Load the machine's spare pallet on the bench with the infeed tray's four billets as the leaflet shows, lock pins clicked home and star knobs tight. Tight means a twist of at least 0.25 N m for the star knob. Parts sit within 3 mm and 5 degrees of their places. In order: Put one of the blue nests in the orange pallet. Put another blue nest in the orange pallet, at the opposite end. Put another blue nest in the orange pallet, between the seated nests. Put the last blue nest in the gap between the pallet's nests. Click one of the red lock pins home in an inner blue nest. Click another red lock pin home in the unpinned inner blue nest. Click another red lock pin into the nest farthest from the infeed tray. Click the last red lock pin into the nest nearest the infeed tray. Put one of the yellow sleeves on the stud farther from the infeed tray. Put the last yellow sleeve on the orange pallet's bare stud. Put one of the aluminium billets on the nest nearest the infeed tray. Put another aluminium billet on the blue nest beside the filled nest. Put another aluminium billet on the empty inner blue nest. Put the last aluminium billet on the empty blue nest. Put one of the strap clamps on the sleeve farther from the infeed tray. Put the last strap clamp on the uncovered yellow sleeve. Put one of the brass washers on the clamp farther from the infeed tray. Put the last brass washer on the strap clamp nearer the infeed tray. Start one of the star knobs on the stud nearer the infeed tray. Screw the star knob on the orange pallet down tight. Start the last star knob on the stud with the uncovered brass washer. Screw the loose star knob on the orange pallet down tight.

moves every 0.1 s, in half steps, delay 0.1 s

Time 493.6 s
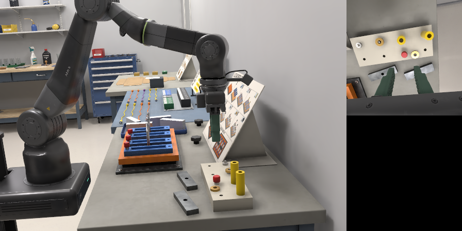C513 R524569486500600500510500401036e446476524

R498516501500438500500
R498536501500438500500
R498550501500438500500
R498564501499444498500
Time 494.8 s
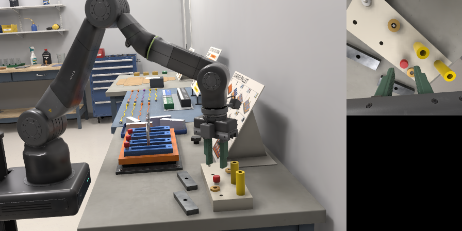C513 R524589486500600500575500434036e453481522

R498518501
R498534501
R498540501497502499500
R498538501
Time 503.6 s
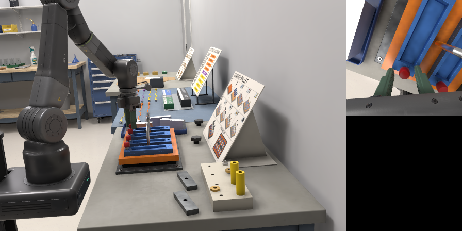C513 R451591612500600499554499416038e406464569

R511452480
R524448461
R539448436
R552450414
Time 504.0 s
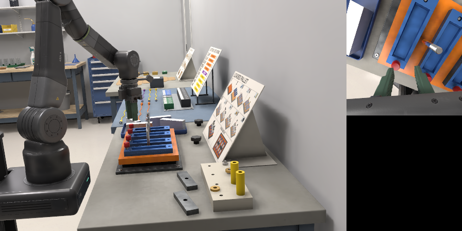C513 R456580604500600499554499416038e403461559

R560458400
R563466394
R565476393
R565480393
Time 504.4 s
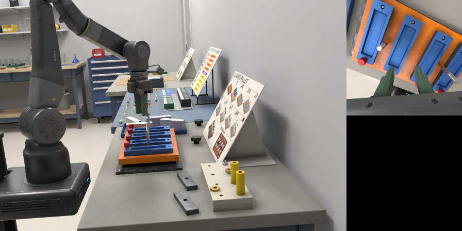C513 R469572582500600500554500416038e402459550

R567484392
R567488392
R567492392
R566494390
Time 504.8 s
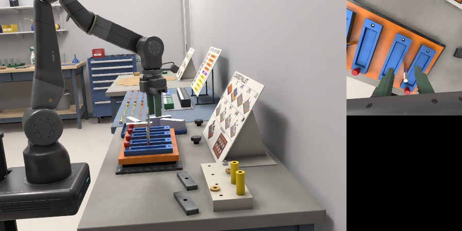C513 R482570560500600500554500416038e407460547

R568496389
R569498391
R569498391
R567500392500498500500
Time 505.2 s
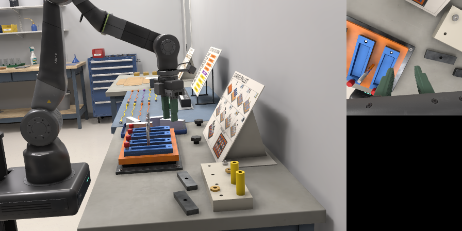C513 R497569536500600500555500416038e418462543

R566502390
R569502391499500498500
R567504392
R567506392
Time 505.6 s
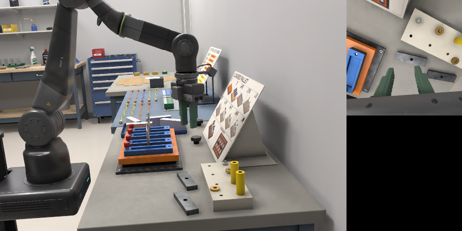C513 R511569513500600501555501416038e432467536

R567508392
R565510393
R563514394
R562520395
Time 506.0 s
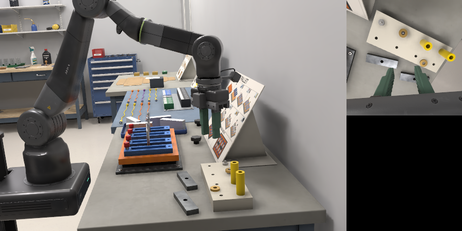C513 R525571490500600501555501416038e447476525

R560526403
R552530414
R538530439
R522526462
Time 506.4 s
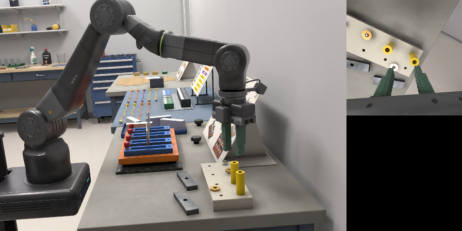C513 R536578471500600501555501416038e460489515

R510514485
hold
hold
hold
hold
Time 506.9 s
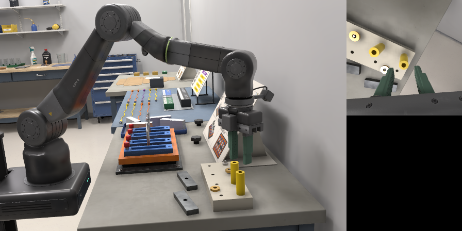C513 R537580469500600500555500416038e462491513

hold
R496496505
hold
hold
hold
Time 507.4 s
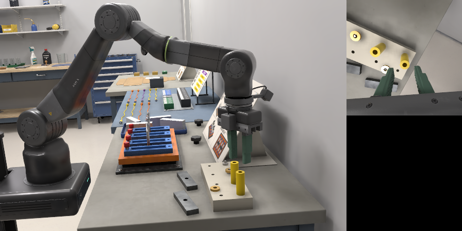C513 R537580469500600500555500416038e461490514

R499514503
R499530503
R498540501
R498540501
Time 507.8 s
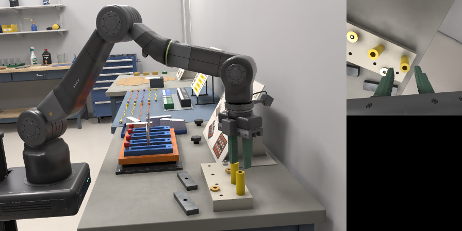C513 R537585469500600500555500416038e463492513

R498536501
R498528501
R497520502500500500500
R497516502
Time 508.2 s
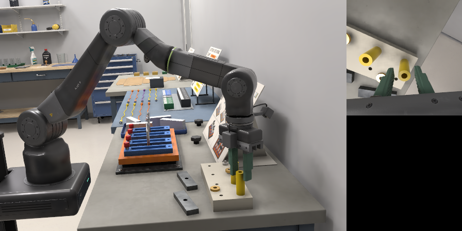C513 R537592469500600500555500416038e465494512

hold
R498502501
R498498501500500500472
hold
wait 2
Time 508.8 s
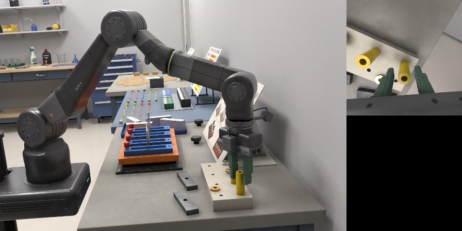C513 R537593469500600500555501416038e465495512

hold
hold
hold
hold
R497478502
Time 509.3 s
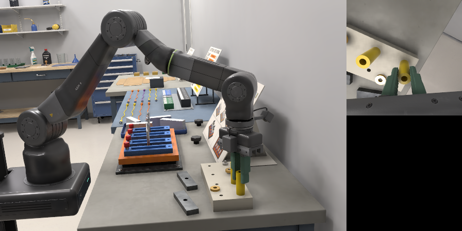C513 R537593469500600500555501416020e465495512

R498456504
R493434508
R487420517
R473414534
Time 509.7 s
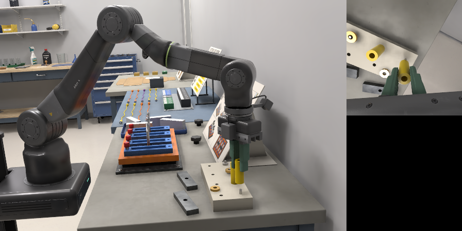C513 R536581471500600500555500416020e461490514

R461416553
R449424571
R438432584
R433442592
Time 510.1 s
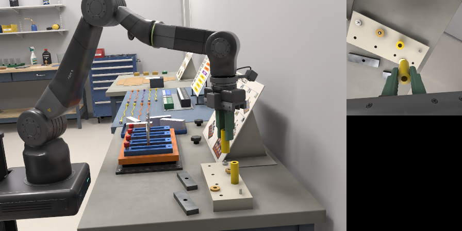C513 R526565485500600500555500416020e447477523

R430448594
R429456597
R427462598
R426468600
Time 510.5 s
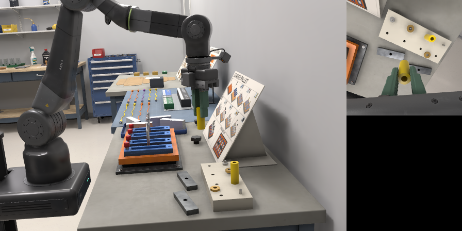C513 R512555505500600500555500416020e429466534

R426472600
R426476600
R425482601
R425490601
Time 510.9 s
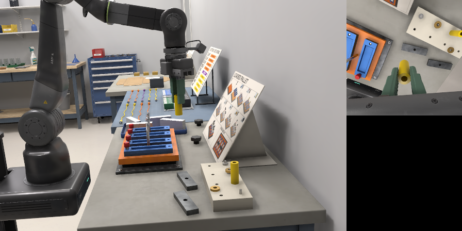C513 R496550526500600500555500416020e410460540

R425498601
R426510600
R427522598
R435534588
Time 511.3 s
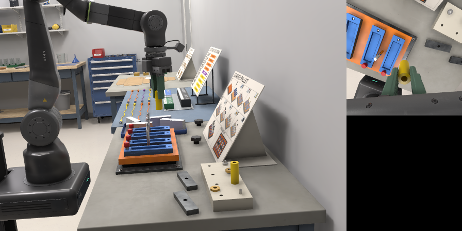C513 R481552548500600500555500416020e396458541

R445544576
R460542555
R476534535
R489518518
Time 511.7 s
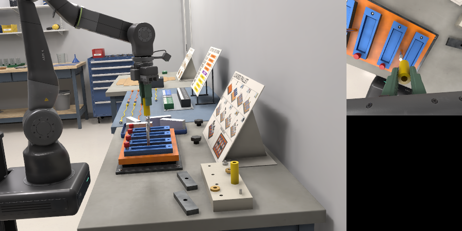C513 R472560560500600500555500416020e393458541

R497506506
hold
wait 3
R501502497
hold
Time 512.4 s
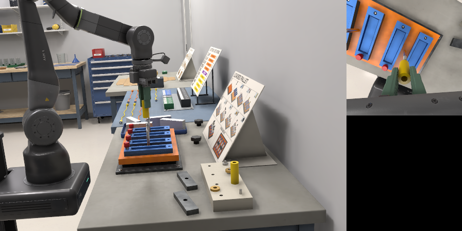C513 R472561561500600500555500416020e393458542

hold
hold
R500510500
R502522499
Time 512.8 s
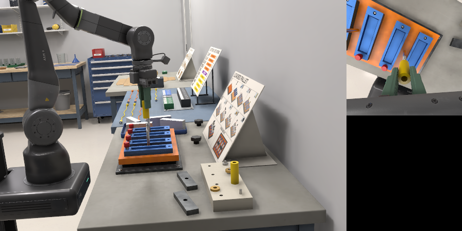C513 R472562561500600500555500416020e394458542

R502526499
R500522500
R497524499
R499528498
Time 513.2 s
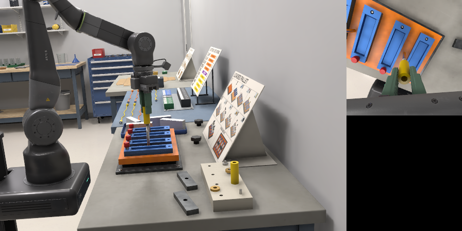C513 R472568561500600500555500416020e397458543

R499540498
R500550500
R500556500
R500556500
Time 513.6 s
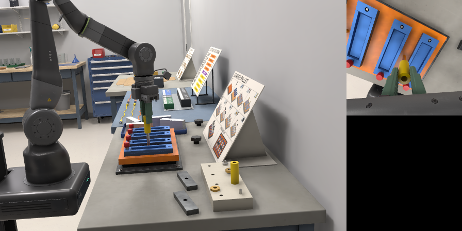C513 R472578561500600500555500416020e403459546

R500554500
R500548500
R499538498
R499526498
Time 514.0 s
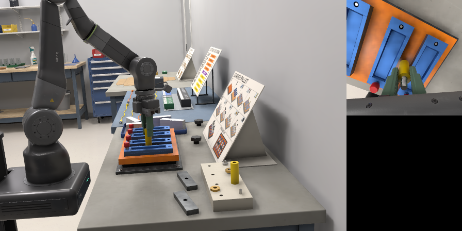C513 R472588561500600500555500416020e411461550

hold
hold
R498500501
hold
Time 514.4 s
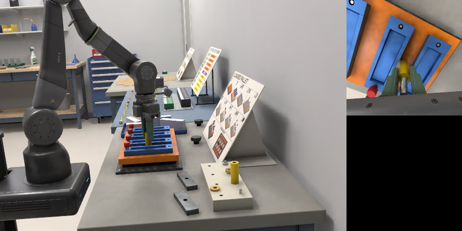C513 R472590561500600500555500416020e413461551

R499500498500500500518
hold
hold
hold
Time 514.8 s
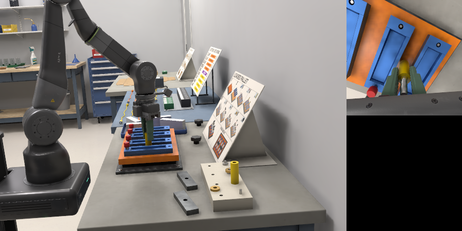C513 R472590561500600500555500416021e413461551

hold
hold
R500496500
R500476500
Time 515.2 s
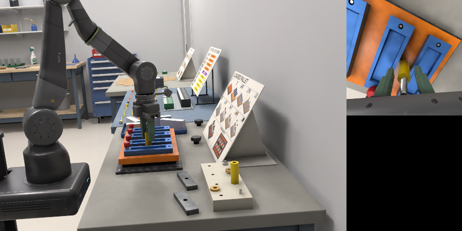C513 R472590561500600500555500416038e412461551

R499452498
R503422494
R511404487
R522404474
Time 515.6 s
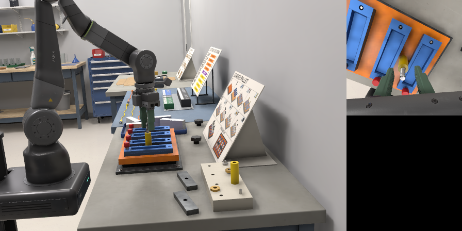C513 R473575559500600500555500417038e402459545

R534414459
R549432444
R560448433
R572466421
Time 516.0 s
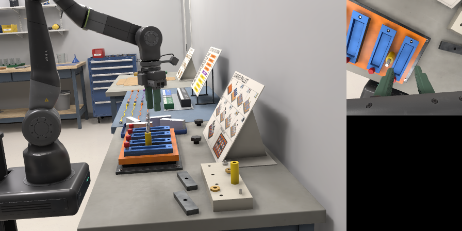C513 R483560548500600501555501416038e401459543

R578480411
R584496405
R585508403
R583516404
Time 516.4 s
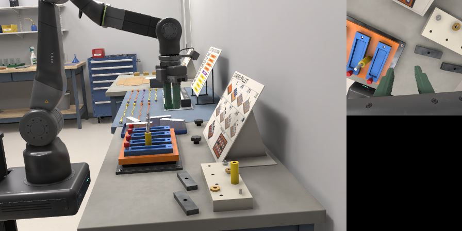C513 R500558529499600501555501416038e417462541

R584522405
R582528406
R582534406
R580540410
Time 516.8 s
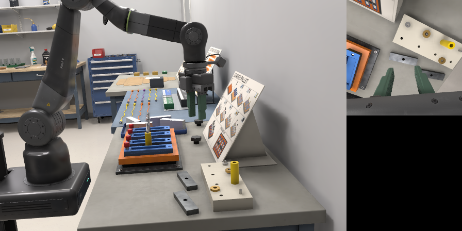C513 R518563508499600501555501417038e436469534

R577548414
R571556422
R560560433
R544552452
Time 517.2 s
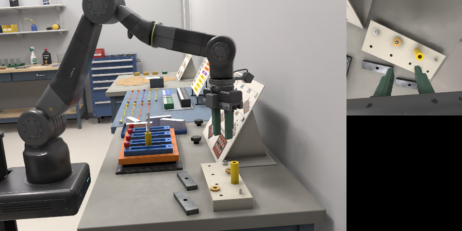C513 R533574491499600501555501417038e454481525

R527538471
R512518489
hold
hold
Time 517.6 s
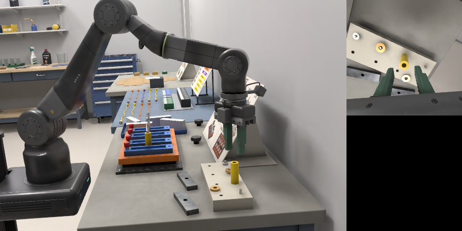C513 R537580487500600501555501416038e459486522

R497500502
R498502501
R498514501499502498500
R498528501
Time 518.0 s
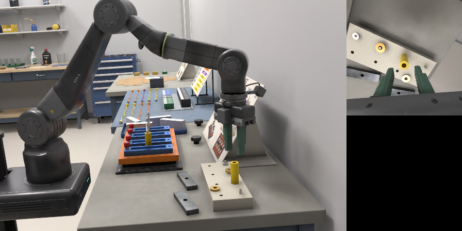C513 R537581487500600500555500416038e459486522

R498538501497500499500
R498540501
R498536501
R498528501
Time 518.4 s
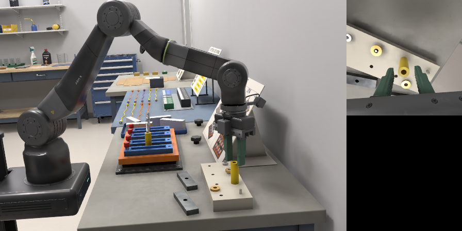C513 R537589486500600499554499416038e462488522

R497520502
R497516502
R498510501
hold
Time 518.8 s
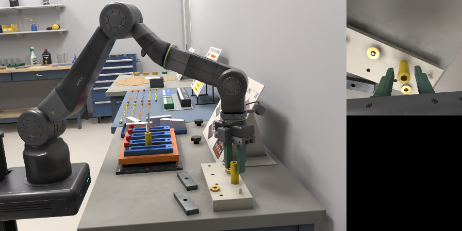C513 R536593487500600499554499416038e463489522

hold
R498496501500500500472
hold
hold
hold
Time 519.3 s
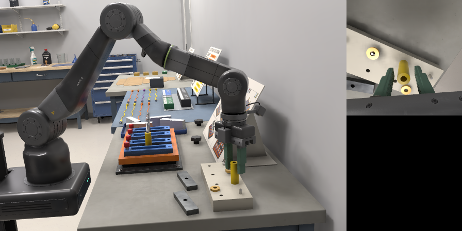C513 R537593486500600499554499416037e463489522

hold
hold
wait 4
R497498502
R495498503
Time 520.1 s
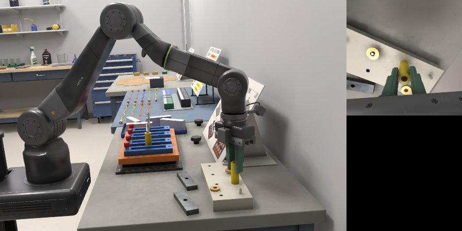C513 R536593486500600499554499416020e463489522

hold
hold
hold
R498478501
R497456502
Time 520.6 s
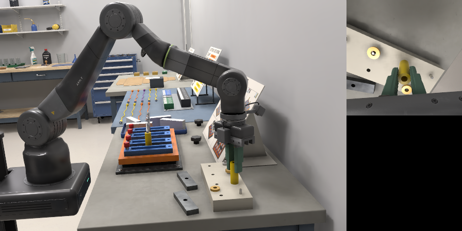C513 R536593487500600499554499416020e462489522

R493434508
R489426520
R476424542
R461428564
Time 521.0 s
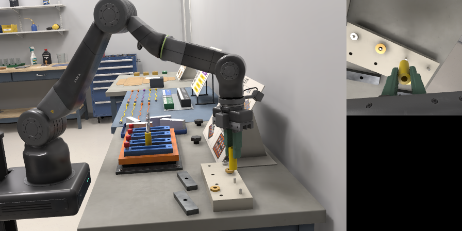C513 R535579489500600499555499416020e455482525

R449436583
R443446598
R438458605
R435464607
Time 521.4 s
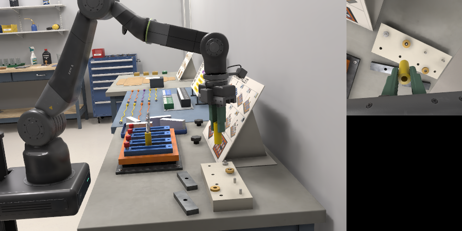C513 R524567508501600499554499416020e440471535

R435470607
R436476609
R434480610
R434482610
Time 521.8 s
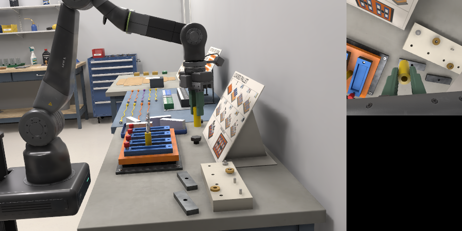C513 R511561531501600499554498416020e425464543

R434484610
R434486610
R434488610
R434490610
